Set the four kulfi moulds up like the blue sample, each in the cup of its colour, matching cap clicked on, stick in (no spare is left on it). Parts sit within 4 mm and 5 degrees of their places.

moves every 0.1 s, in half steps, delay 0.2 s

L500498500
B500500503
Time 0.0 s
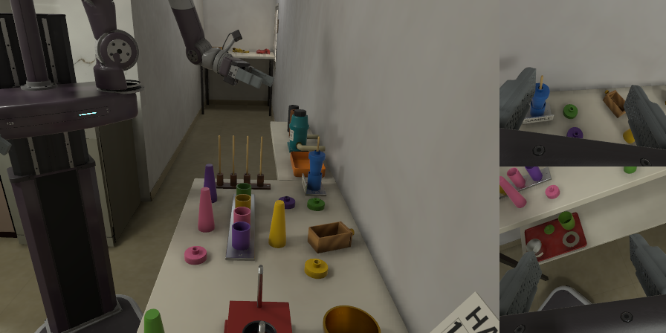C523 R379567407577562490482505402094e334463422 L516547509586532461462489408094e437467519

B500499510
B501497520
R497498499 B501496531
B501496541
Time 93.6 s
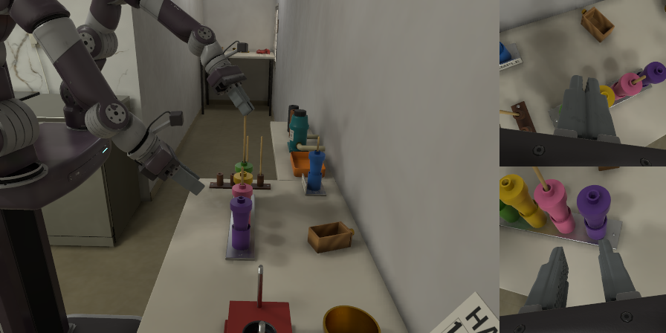C523 R473590428566571525535500406035e396492424 L503564483556573461443500418004e412486517

L496552502
L498568501499500498500
L498574501
L499572503
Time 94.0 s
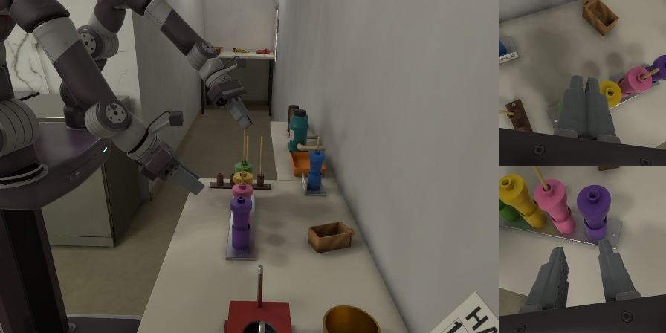C523 R473590428566571525535500406035e396492424 L503575483556573461443500418004e418490516

L496560502
L496544502
L496532502
L498524501
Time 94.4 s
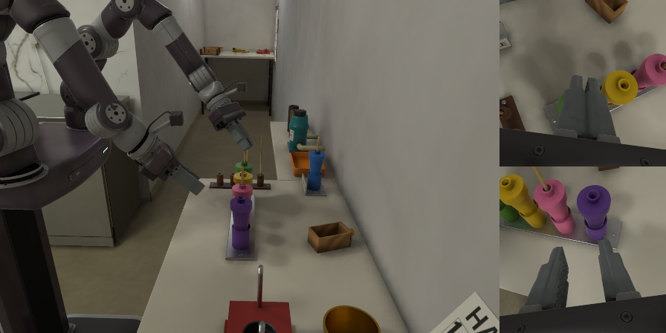C523 R473590428566571525535500406035e396492424 L503589483556573461443500418004e424496515

L498512501
L498502501
hold
hold
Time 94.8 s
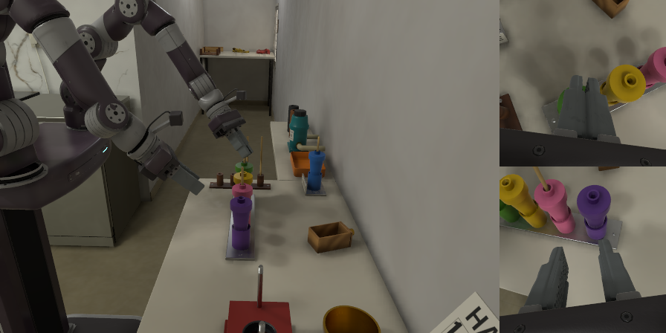C523 R473590428566571525535500406035e396492424 L503592483557572461443500418004e426498514

L498502501500500500520
hold
hold
hold
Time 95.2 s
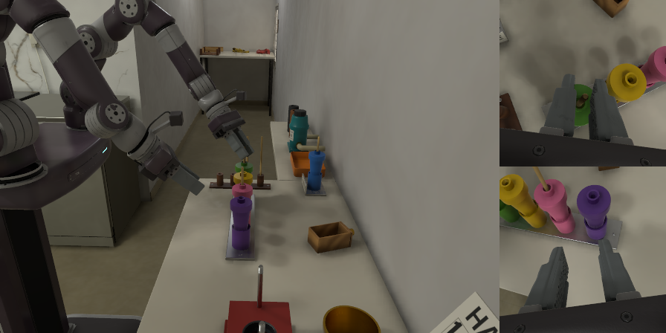C523 R474590428566571525535500406035e396493423 L503593483557572461443500418024e426499514

L496492502
L495480502
L493466503
L492454506
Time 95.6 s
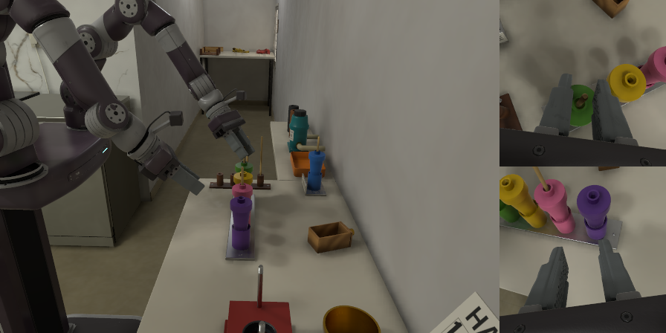C523 R473590428566571525535500406035e396492424 L503590483557572461443500418024e425497515

L489446509
L486446524500498500500
L486452543500494500506
L485474579498486501500
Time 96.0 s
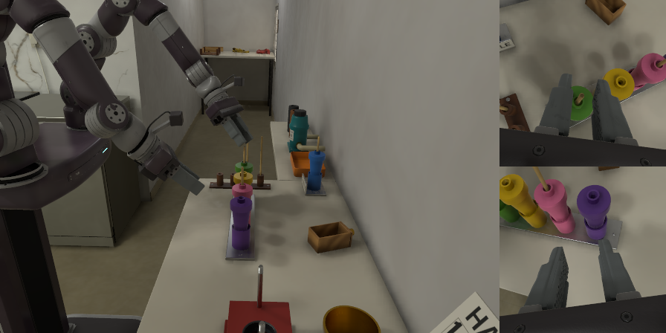C523 R473590428566571525535500406035e396492424 L501579487558572462444500417024e418491517

L483496608498480501506
L486510616499478498500
L491518603499478498500
L500522570502482499500
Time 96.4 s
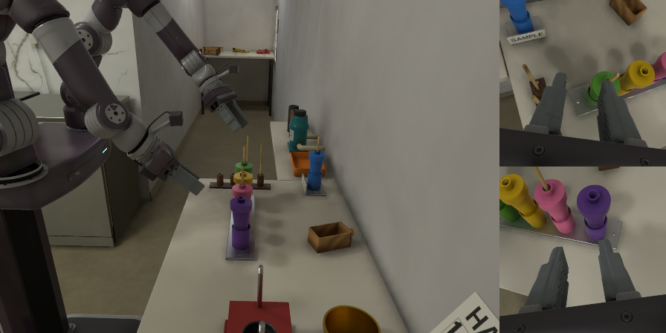C523 R473590428566571525535500407035e396492423 L497578509563571469456499410035e413488524

L508524534502488499500
L508516512
L502504504
hold
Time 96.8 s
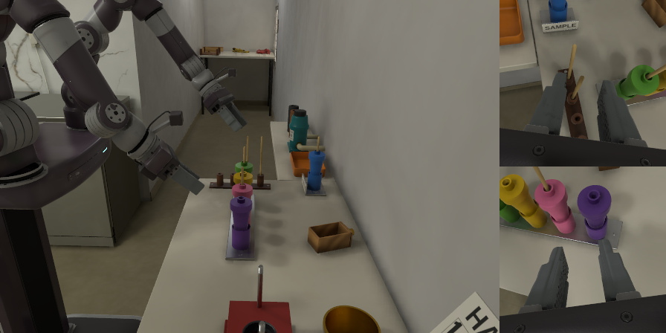C523 R474590428566571525535500406035e396492423 L499583516565571474463500407035e415490527

hold
hold
hold
L499498498
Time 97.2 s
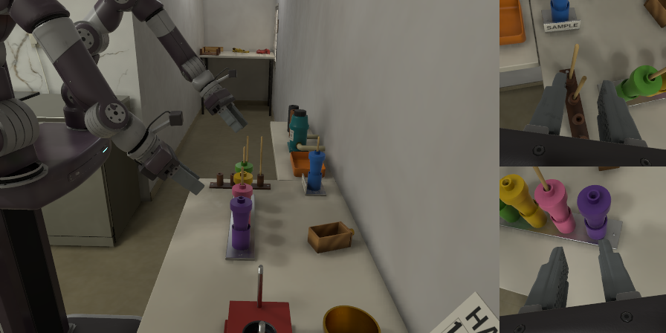C523 R473590428566571525535500406035e396492424 L499583516565571474463500407035e415490527

hold
hold
L497498499
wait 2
L505512498500500500497e515506500
L514526492500498500491e530516498
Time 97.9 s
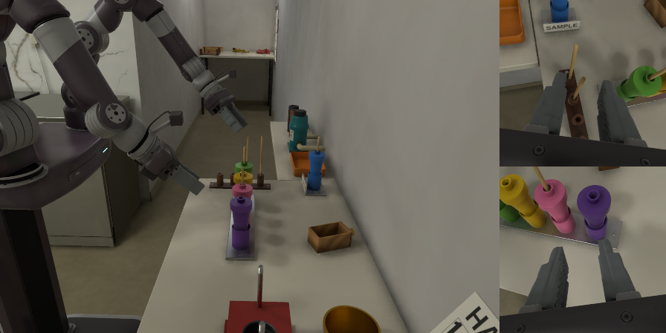C523 R473590428566571525535500406035e396492424 L499583515565571474463500407035e415490527

L521536488502498499500e537526495
L525538487502500499496e536528493
L522534490e534526493
L515524493
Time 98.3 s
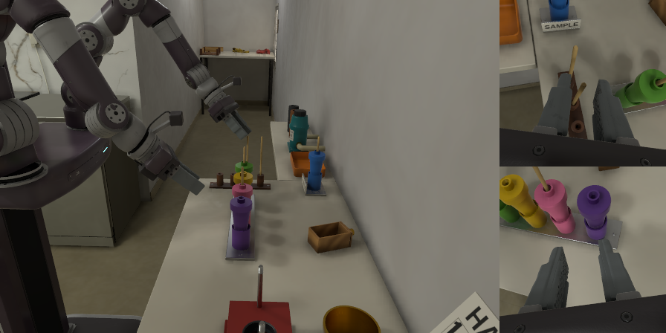C523 R474590428566571525535500406035e396493424 L503590513565572475463501407022e422495526

L505512496
L499502498502500499500
L498498501
L498498501500500500478
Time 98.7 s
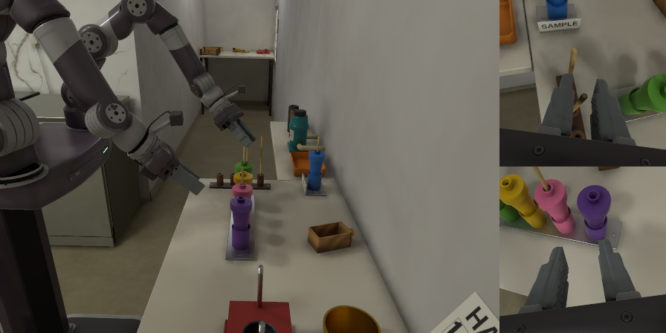C523 R473590428566571525535500406035e396492424 L506594512565572475463501407022e426497525

hold
hold
hold
hold
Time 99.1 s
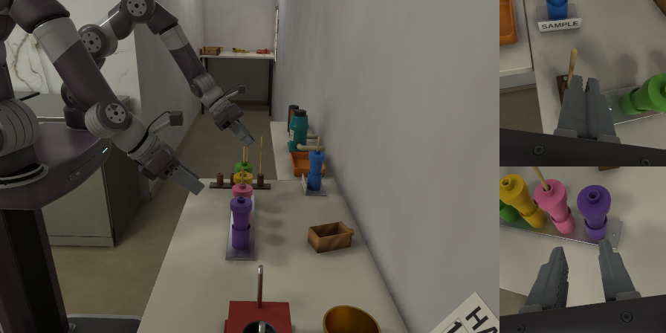C523 R473590428566571525535500406035e396492424 L506594512565572475463501407004e426497525

hold
L498482501
L498462501
L497448499
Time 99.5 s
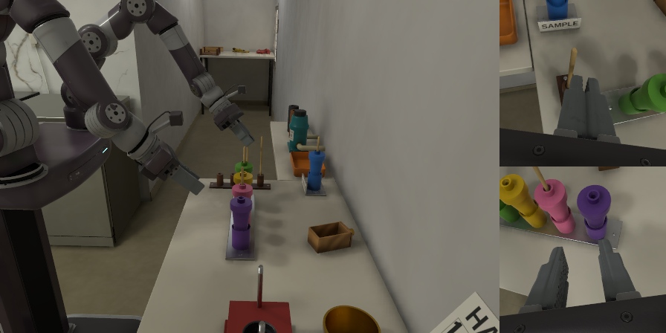C523 R473590428566571525535500406035e396492424 L506592512565572475463501407004e425497525

L497440497
L498436496
L499430492499502498500
L498414477498506495500
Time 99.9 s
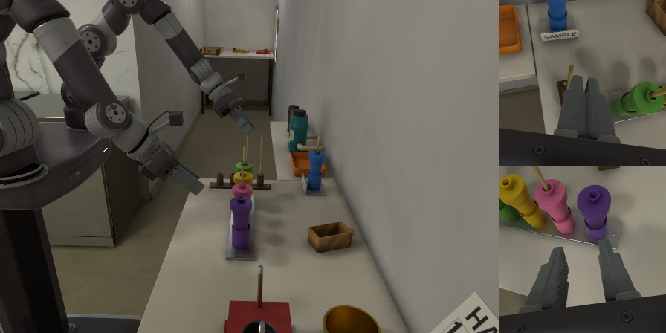C523 R473590428566571525535500406035e396492424 L506580512565571475463501407004e418490525

L496398462493508490500
L495392450492510488500
L494394443493512490500
L495408434494514492500
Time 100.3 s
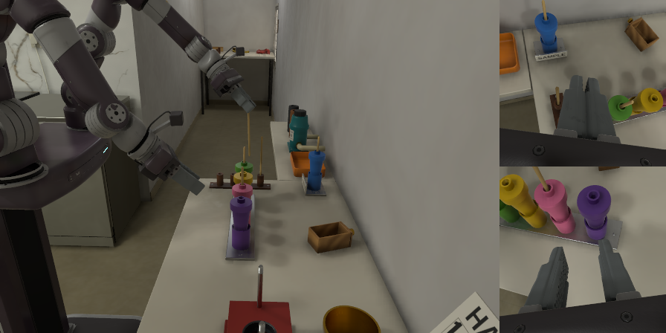C523 R473590428566571525535500406035e396492424 L505560504569566469459501409004e408484523

L494426428494516492500
L493456431495516494500
L493480435497514497500
L493502431497514499500
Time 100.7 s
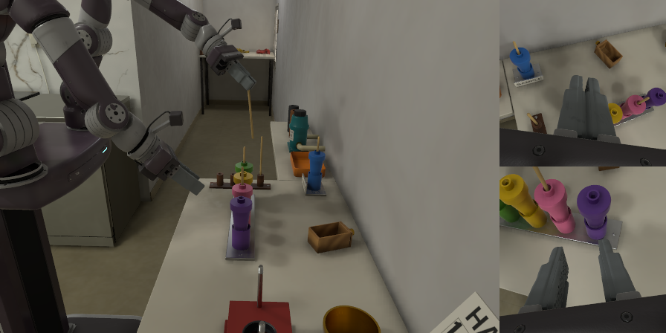C523 R473590428566571525535500406035e396493424 L505544490568561460449501414004e402482521

L492512423497516499500
L491520430499516498500
L493526440500514500500
L492538447502512504500
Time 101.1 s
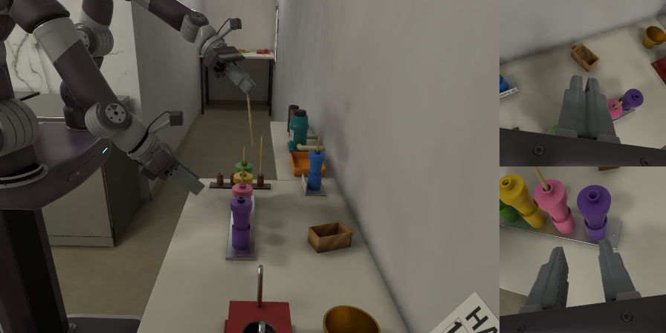C523 R473590428566571525535500406035e396492424 L504547473563560452439500421004e406483517

L490544454506512508500
L491540471513510514500
L493530490514504516500
L496516500509500511500
